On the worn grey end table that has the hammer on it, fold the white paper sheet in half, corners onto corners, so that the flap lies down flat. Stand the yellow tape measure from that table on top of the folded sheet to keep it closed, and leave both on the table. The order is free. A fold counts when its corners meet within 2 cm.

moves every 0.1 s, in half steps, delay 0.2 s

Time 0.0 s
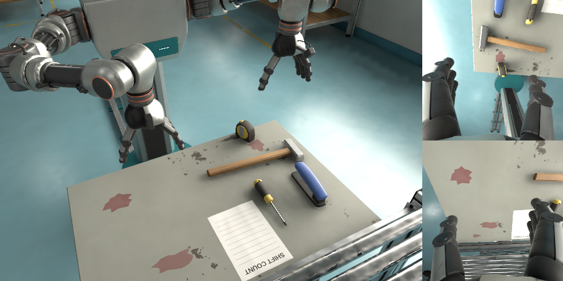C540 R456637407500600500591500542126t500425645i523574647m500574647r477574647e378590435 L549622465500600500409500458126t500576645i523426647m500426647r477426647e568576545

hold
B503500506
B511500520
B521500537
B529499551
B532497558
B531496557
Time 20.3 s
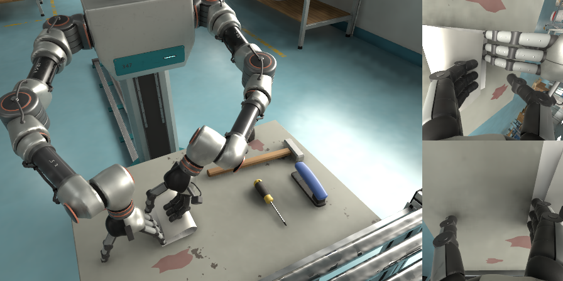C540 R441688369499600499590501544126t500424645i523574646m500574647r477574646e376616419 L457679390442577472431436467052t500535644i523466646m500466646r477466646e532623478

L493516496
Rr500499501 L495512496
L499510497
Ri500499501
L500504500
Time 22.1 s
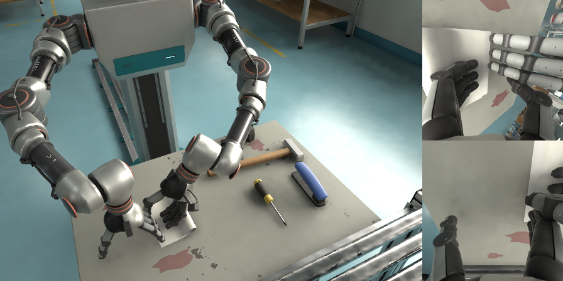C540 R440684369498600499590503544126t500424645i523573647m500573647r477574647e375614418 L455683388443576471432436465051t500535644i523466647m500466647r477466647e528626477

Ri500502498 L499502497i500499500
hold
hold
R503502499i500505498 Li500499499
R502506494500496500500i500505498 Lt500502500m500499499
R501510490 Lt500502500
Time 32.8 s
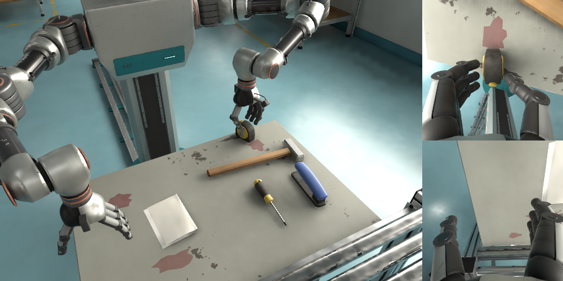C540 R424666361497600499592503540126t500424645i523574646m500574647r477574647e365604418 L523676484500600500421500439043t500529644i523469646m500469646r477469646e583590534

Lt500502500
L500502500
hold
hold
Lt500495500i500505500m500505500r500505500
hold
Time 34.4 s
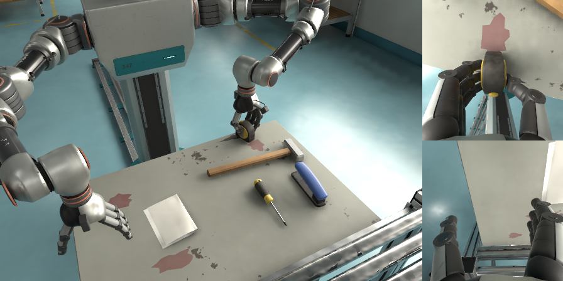C540 R424666361497600499592503540126t500424645i523574646m500574647r477574647e365604418 L523681484500600500421500439030t500526645i523477647m500479647r477480647e583592533

Lt500476491i500513496m500510496r500509496
Lt500477492m500510497
Lr500510496
Lt500479492r500511496
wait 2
L500492500
L500484500e499486502
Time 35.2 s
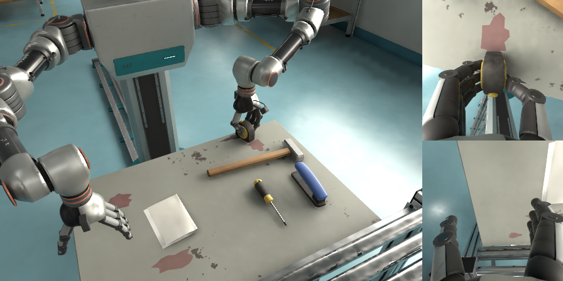C540 R424666361497600499592503540126t500424645i523574646m500574647r477574647e365604418 L523681484500600500421500439027t500524644i523478647m500479646r477481646e583592533

L495466494
L491452487
L480446469
L468448448
L456464432
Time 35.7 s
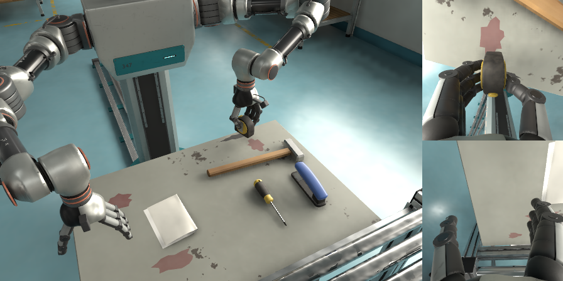C540 R424666361497600499592503540126t500424645i523574646m500574647r477574647e365604418 L522673482500600500421500439027t500524644i523478647m500479646r477481646e583589533

L449482421e457484416
L446492416e451490414
L445496414e446496416
L445498414e441502419
L445500414e440506425
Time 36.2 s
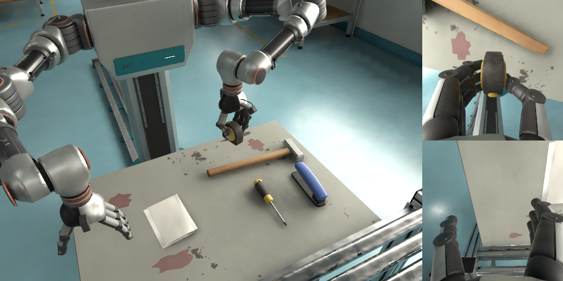C540 R424666361497600499592503540126t500424645i523574646m500574647r477574647e365604418 L509667461500600501421501439027t500524644i523478647m500479646r477481646e573584513

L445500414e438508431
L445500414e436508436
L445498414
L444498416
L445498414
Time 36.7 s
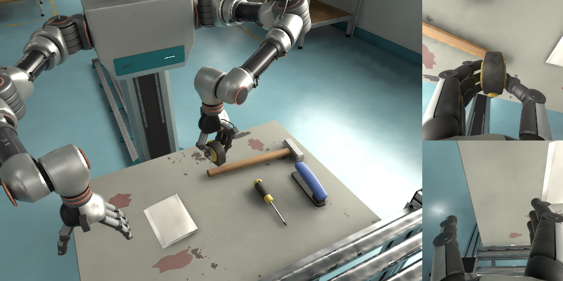C540 R424666361497600499592503540126t500424645i523574646m500574647r477574647e365604418 L494667437500600501421501439027t500524644i523478647m500479646r477481646e556586491

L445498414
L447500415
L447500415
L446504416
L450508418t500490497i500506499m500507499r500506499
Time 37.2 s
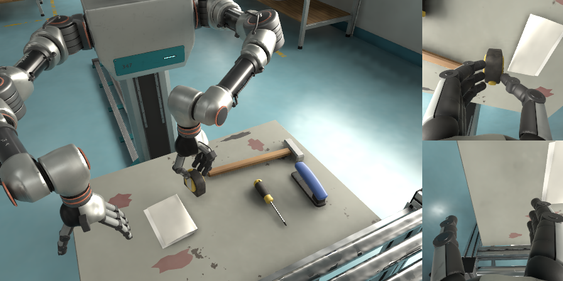C540 R424666361497600499592503540126t500424645i523574646m500574647r477574647e365604418 L479666413500600501421500439014t500516642i523485645m500483645r477486645e534591476

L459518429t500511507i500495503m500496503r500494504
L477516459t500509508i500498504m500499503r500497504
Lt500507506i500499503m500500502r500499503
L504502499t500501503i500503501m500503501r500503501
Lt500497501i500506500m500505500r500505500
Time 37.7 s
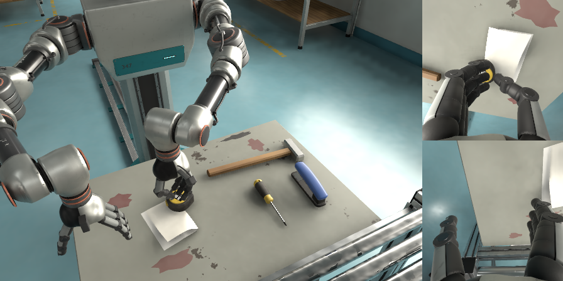C540 R424666361497600499592503540126t500424645i523574646m500574647r477574647e365604418 L468669396500600501421500439007t500512643i523487646m500487646r477488646e508599468

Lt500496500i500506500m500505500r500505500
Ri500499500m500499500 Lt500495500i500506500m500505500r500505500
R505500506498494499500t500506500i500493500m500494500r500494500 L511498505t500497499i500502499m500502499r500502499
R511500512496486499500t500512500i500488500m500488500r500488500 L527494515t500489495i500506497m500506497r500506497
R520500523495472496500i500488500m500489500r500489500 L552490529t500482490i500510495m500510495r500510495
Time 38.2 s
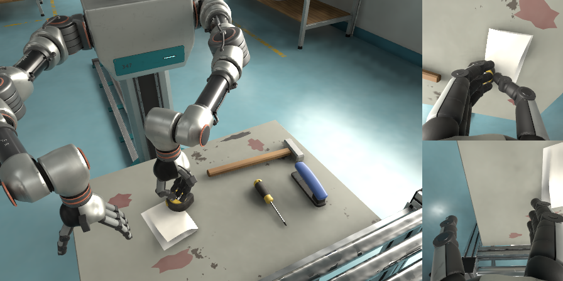C540 R424666361498600499591503540126t500425645i523573647m500573647r477573647e365604418 L469669396500600500421500439000t500509645i523495647m500493647r477494647e509599468

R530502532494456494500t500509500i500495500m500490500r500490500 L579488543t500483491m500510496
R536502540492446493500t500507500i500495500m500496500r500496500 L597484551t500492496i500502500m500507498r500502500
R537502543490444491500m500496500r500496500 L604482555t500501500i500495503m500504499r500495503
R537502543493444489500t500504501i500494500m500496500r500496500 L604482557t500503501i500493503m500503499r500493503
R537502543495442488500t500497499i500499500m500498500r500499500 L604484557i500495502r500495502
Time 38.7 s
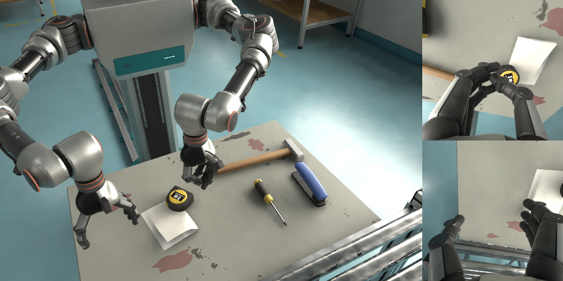C540 R432666369504600492571503571102t500439646i523559647m500559647r477559647e360604418 L488666407500600499421499439000t500503643i523502643m500491647r477502643e530594474

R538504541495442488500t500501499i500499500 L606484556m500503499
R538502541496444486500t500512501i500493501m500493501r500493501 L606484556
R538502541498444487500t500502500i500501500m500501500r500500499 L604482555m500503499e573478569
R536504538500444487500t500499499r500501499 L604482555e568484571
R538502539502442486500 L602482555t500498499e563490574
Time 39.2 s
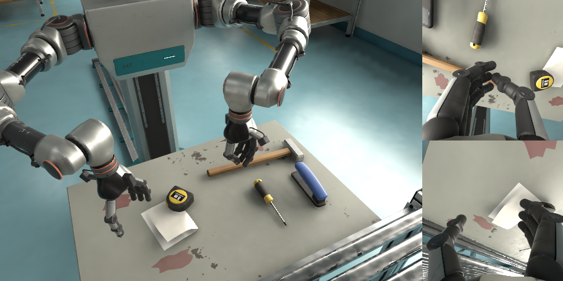C540 R442667381520598493523502597092t500444646i523554647m500554647r477554647e355608419 L516661423500600499421499439000t500507644i523497646m500492647r477497646e556589491

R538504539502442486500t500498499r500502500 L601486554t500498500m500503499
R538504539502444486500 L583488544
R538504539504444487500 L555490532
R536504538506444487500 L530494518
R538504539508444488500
